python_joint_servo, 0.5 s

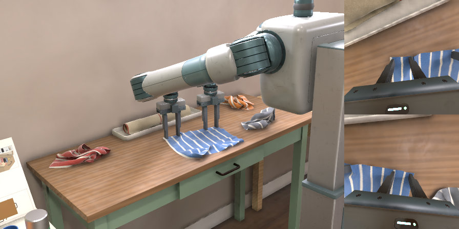R joints 86 23 -119 91 85 -60 83, 608 -123 875, 0 0 -100, -23 -97 0, 50. L joints 69 19 -90 77 72 -80 46, 659 82 877, 0 0 -100, -23 -97 0, 50. Torso joints 839. Base. Camera -717 1181 1622, 73 -59 -34, -64 -77 -4
right.servo_j([1.500, 0.404, -2.076, 1.582, 1.487, -1.041, 1.452])
right.gripper.move(0.050)
left.servo_j([1.212, 0.335, -1.563, 1.346, 1.255, -1.390, 0.808])
left.gripper.move(0.050)
torso.move(0.839)
base.move(0.000, 0.000, 0.000)

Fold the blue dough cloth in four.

right.servo_j([1.488, 0.400, -2.077, 1.568, 1.482, -1.035, 1.447])
left.servo_j([1.200, 0.329, -1.565, 1.328, 1.248, -1.378, 0.799])
